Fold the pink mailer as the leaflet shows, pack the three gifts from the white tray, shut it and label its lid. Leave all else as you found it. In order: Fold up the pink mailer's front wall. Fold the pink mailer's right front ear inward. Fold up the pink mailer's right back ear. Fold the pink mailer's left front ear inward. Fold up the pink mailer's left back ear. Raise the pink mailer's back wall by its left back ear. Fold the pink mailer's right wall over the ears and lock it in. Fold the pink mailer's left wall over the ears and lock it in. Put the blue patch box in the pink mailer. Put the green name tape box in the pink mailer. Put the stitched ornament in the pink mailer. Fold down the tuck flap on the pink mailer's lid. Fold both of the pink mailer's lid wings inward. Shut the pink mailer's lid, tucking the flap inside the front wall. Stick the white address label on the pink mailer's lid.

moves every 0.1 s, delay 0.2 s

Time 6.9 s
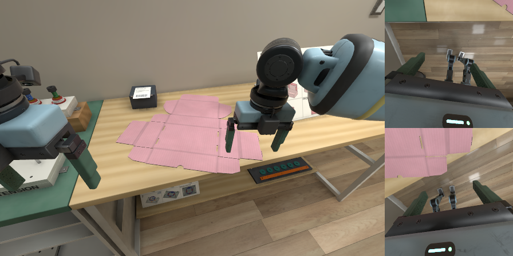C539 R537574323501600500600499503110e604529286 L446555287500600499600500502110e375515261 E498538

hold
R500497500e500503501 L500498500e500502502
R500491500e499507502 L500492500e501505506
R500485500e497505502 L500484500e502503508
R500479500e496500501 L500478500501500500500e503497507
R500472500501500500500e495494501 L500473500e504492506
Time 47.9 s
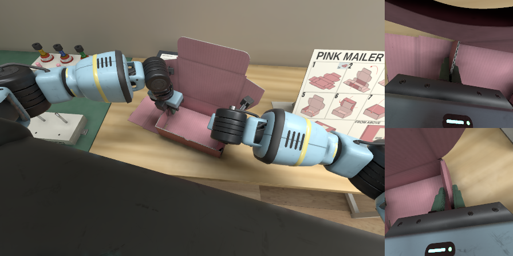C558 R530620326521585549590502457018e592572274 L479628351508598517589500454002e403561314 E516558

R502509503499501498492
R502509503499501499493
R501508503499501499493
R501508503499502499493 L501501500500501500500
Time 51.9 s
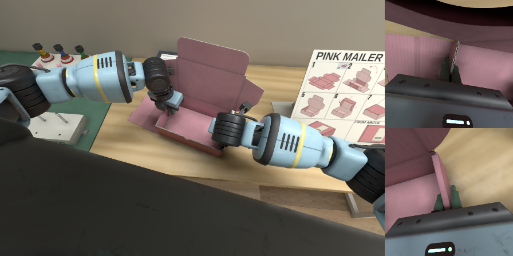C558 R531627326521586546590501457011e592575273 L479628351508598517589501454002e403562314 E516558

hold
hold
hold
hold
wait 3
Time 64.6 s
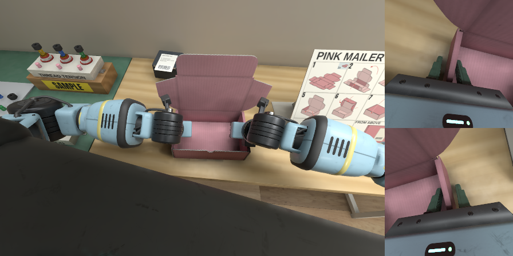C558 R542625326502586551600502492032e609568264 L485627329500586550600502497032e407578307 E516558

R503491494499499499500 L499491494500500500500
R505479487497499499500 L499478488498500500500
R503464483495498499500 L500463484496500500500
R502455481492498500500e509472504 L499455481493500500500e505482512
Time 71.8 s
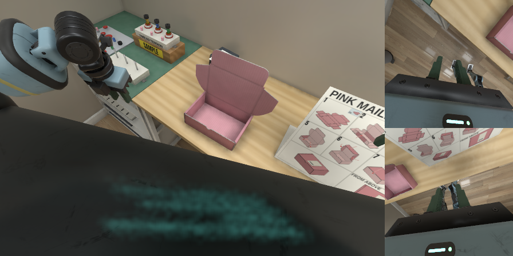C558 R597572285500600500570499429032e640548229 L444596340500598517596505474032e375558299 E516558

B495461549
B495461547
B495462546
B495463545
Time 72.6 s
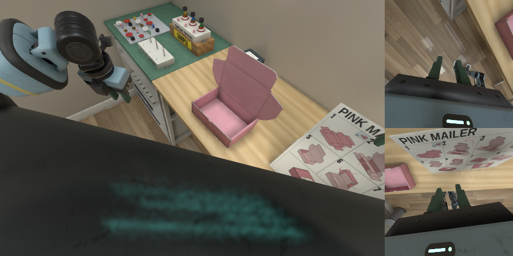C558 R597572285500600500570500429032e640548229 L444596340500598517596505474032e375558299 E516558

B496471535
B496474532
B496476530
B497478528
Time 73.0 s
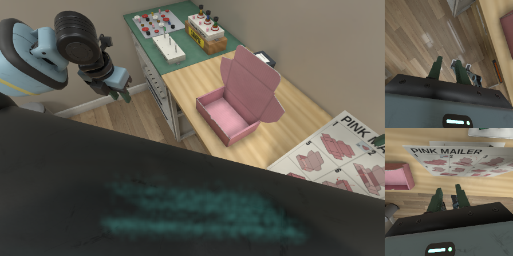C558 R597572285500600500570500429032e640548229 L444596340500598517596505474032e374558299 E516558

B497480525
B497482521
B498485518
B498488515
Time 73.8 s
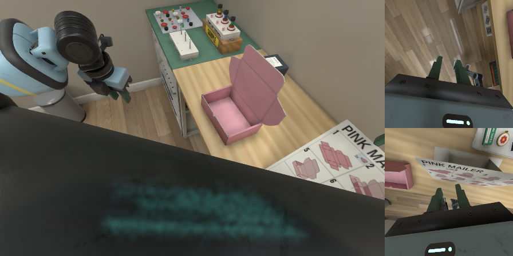C558 R597572285500600500570500429032e640548229 L444596340499598517596505474032e375558298 E516558

hold
hold
hold
hold
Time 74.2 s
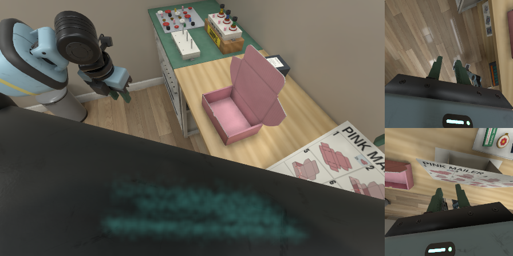C558 R597572285500600500570500429032e640548229 L444596340499598517596505474032e375558298 E516558

hold
R510500492500500500534e504490482
R521500482e506483464
R534499470
R542500463500501500500
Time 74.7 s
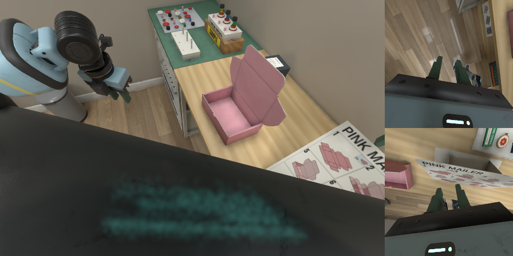C558 R598572283500600500570499429034e641546226 L444596339500598517596505474032e375558298 E516558

R546500460
R546500460
R547499460
R547499460500501500500
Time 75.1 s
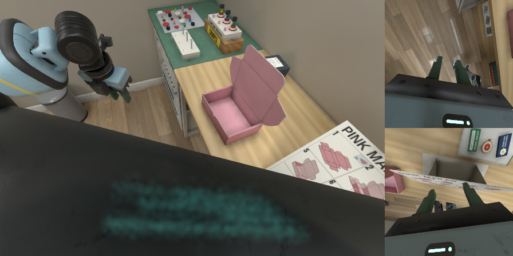C558 R615572269500600500570500428066e641538200 L444596340500598517596505474032e375558299 E516558

R547500459
R547500460
R547501460
R547503460500501499500e482493475
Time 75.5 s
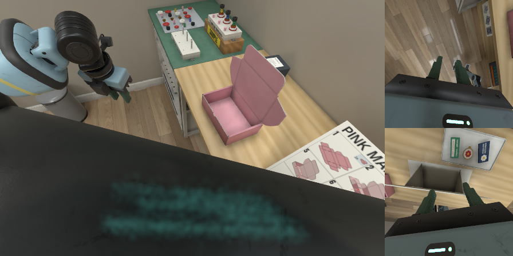C558 R635572252500600500569500427066e632526175 L444596340500598517596505474032e375558299 E516558

R546509461e486497481
R545516463e490499486
R542525465e494501491
R538535469
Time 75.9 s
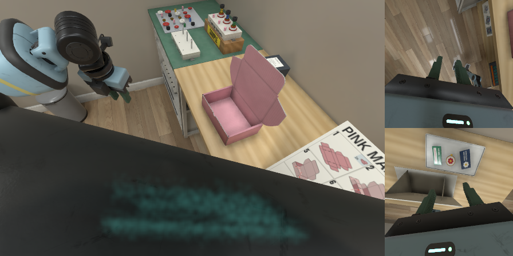C558 R656574235500600500568500427066e624522164 L444596340500598517596505474032e375558299 E516558

R530545477
R521553484
R511558492500501499500
R504561498
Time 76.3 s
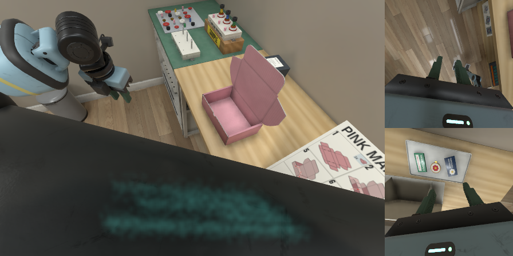C558 R672589222500600500568500427066e623524162 L444596340500598517596505474032e375558299 E516558

R501561501
R500556501e512515515
R500544500
R500530500
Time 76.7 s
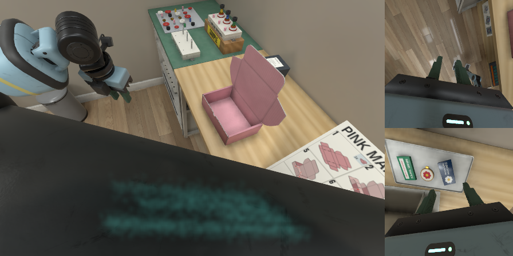C558 R675614219500600500568500426066e628528167 L444596340500598517596505474032e375558299 E516558

R500514500
hold
R500500500
hold
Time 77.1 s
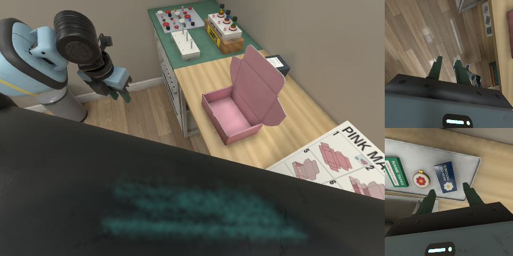C558 R674628219500600500568500426066e630531171 L444596340500598518596505474032e375558298 E516558

R500501500
R499510501
R498520502
R498527502
R498529502
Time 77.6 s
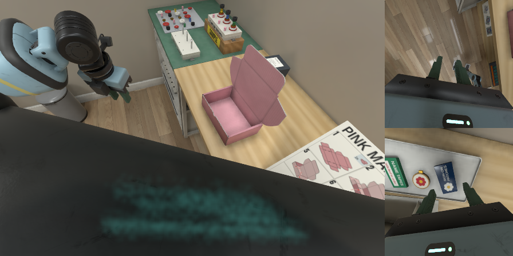C558 R674630219500600500568500426066e631532172 L444596340500598517596505474032e375558299 E516558

R499527501
R500523500
R500520500
R499517500
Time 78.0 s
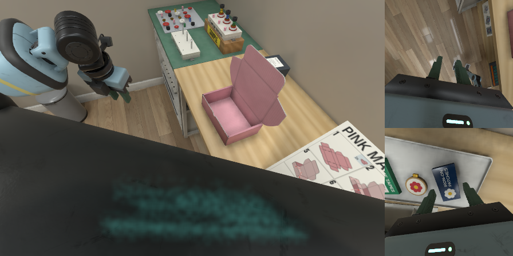C558 R673641220500600500568500426066e634535177 L444596339499598517596505474032e375558298 E516558

R500510500
hold
hold
hold
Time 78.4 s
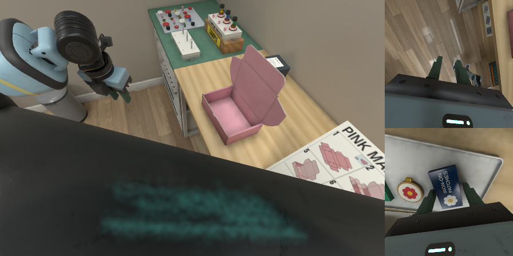C558 R673648220500600500568500426066e636537181 L444596339499598517596505474032e375558298 E516558

R500500500500500500496
hold
R500500500500500500496
hold
R500500500500500500496
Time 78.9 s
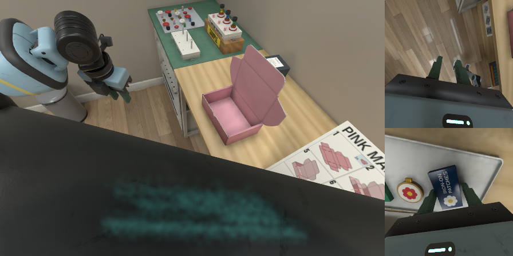C558 R673648220500600500568500426062e636537182 L444596340499598517596505474032e375558298 E516558

hold
R500500500500500500496
hold
hold
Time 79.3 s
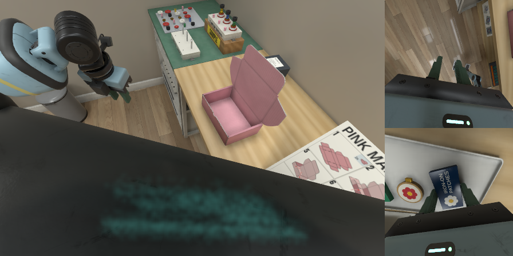C558 R673648220500600500568500426056e636537182 L444596340499598517596505474032e375558298 E516558

R500500500500500500496
R500494500
R500484500
R500472500
R499462500e489490478
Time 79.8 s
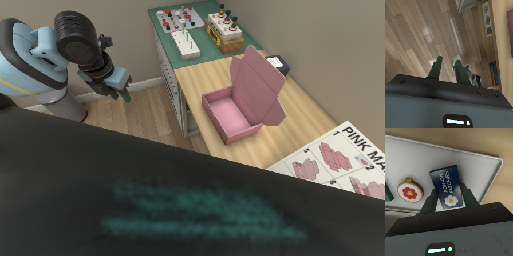C558 R673648220500600500568500426053e636537181 L444596339499598517596505474032e375558298 E516558

R499454500
R499449500
R499448499
R500449499
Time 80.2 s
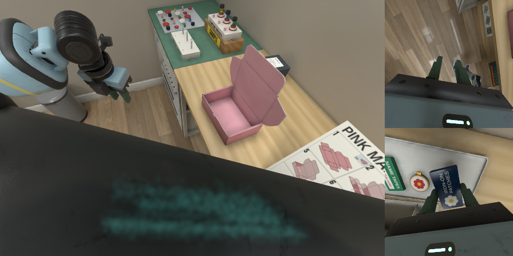C558 R673632220501600500568500426053e631532172 L444596340499598517596505474032e375558299 E516558

R500457500e491494488
R500469500
R500482500
hold
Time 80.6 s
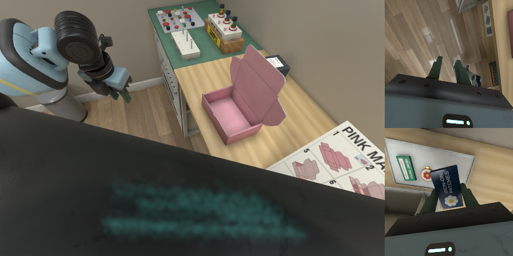C558 R673611220501600500568499426053e626527165 L444596340499598517596505474032e375558299 E516558

R500499501
hold
hold
R500486500
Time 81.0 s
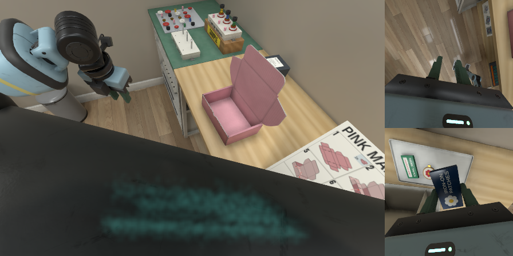C558 R673606220500600500568500426053e625527164 L444596340499598517596505474032e375558299 E516558

R499471501
R495456503
R488448508500500501500
R477449518500501501500e497495497
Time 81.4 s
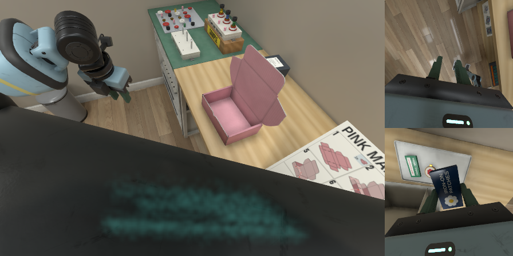C558 R673598220501600500568499426053e624525163 L444596340499598517596505474032e375558299 E516558

R467457527500502501500e500498501
R460467534500502500500e504499506
R455477538500503501500e509501511
R453486540500504501500e513503516
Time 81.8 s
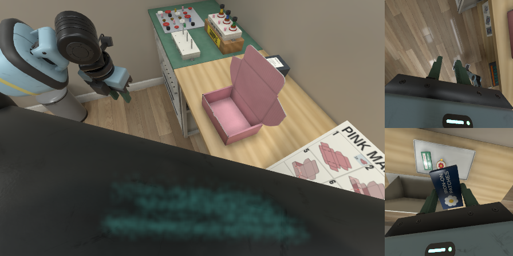C558 R662577229500600500566500425053e623523162 L444596340499598517596505474032e375558299 E516558

R451494540500504501500e516506522
R450499541500503501500e519510528
R451499541500504500500e522514535
R451500541500504501500
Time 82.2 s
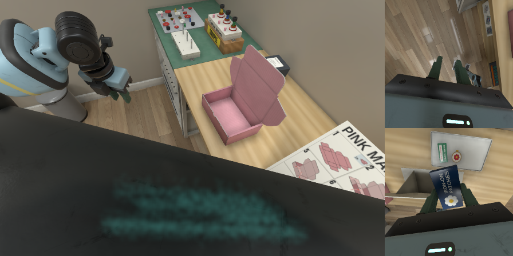C558 R642572246500600500562499421053e628524168 L444596339499599517596505474032e375558298 E516558

R451501542500504501500
R451501541500504501500
R451501541500504500500
R451503541500504500500e510531572
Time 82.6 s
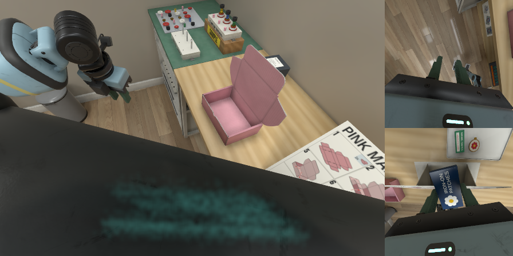C558 R621572263500600499557499418053e638531187 L444596339499598517596505474032e375558299 E516558

R451505541500504500500
R451508540500504501500e494514569
R451511540500504501500e490501563
R452512540501504500500e486490558
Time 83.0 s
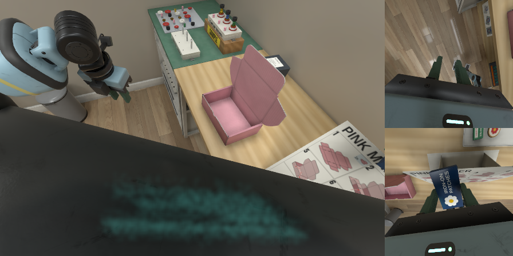C558 R600574281501600499553499415053e642544218 L444596340499598517596505474032e375558299 E516558

R452514540501504500500e481493558
R452513540501504501500e476496556
R452514540500504501500e472496554
R453514541500504501500e468498551
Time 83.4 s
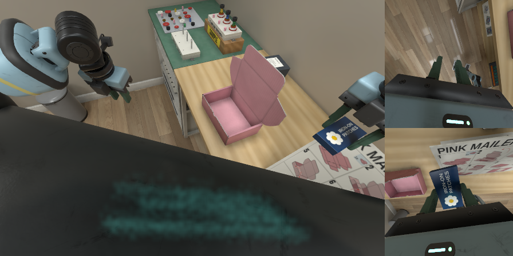C558 R579579298501600500547499412053e636543245 L444596340499598517596505474032e375558299 E516558

R454516542501504501500e464503548
R458519545501504500500
R463522548501503500500
R471526550500502501500
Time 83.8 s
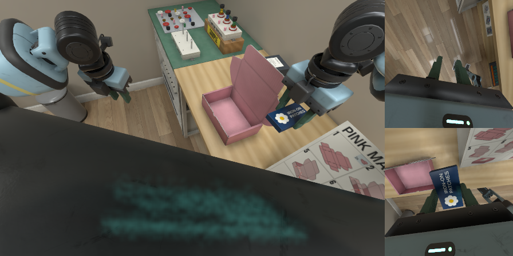C558 R559585315500600500542499409053e622543267 L444596339499598517596505474032e375558298 E516558

R477528553
R481530554501501501500
R482532553501502501500
R485536550
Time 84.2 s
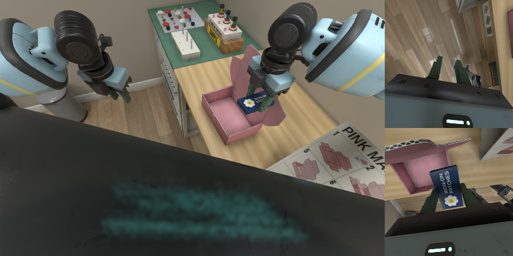C558 R546596337500600499540499408053e604547282 L444596339499598517596505474032e375558298 E516558

R488542544501501500500
R495551532
R501559520
R504564510
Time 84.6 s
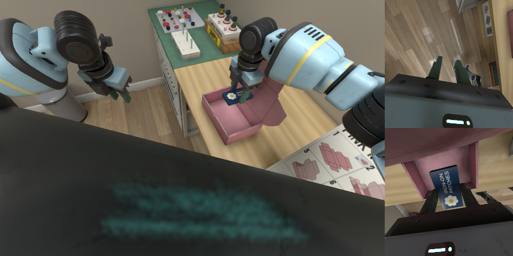C558 R539612356500600499538499408053e584553291 L444596339499598517596505474032e375558298 E516558

R504563504
R503552501
R502539500
R502528500
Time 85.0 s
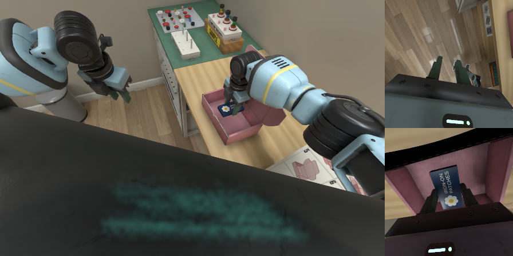C558 R540637360500600499538499408053e571564291 L444596339499598517596505474032e375558298 E516558

R502521500
R501512500
hold
hold
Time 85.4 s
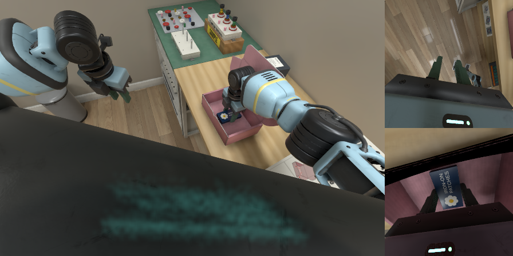C558 R540648360500600500538500408053e564570290 L444596339499598517596505474032e375558298 E516558

R501501500500500500510
R500501500500501500508
R500499500
R500487500
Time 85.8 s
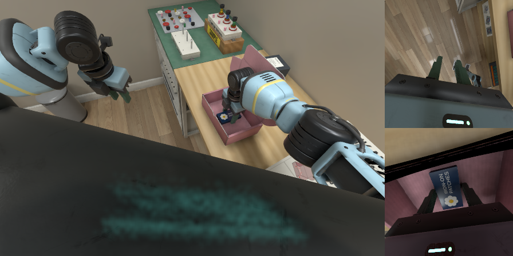C558 R540649360501600500538500408063e563570290 L444596339499598517596505474032e375558298 E516558

R501473501e519487503
R500458501e524479504
R500447499e525475504
R499440496e525474503
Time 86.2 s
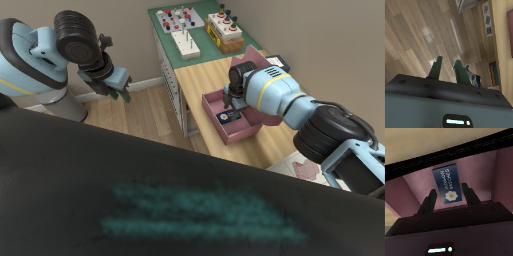C558 R540641360501600500537500407061e567568291 L444596339500598517596505474032e375558298 E516558

R499438493e524473502
R501444482499499501500e531477497
R506449471e539481492
R512457460e545485485
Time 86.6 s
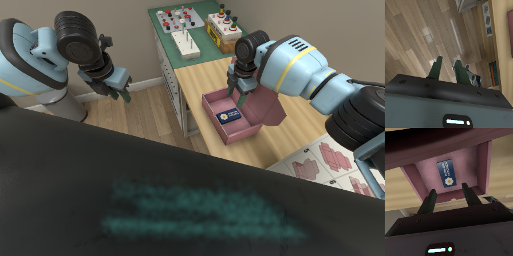C558 R540616358500600501538500407061e578557292 L444596340500598517596505474032e375558298 E516558

R516465453
R518470449499499500500
R520472448
R524473450
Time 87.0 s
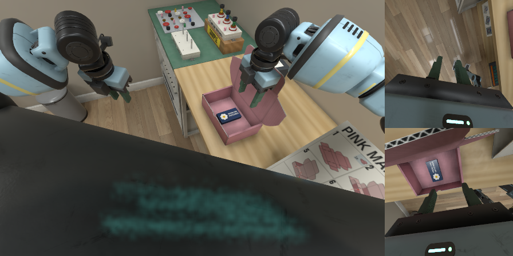C558 R545598341500600501538501408061e597550286 L444596340500598517596505474032e375558299 E516558

R528474452499499500500
R536477457e539488466
R543480462499499500500e540479460
R548482466499499500500e538479454
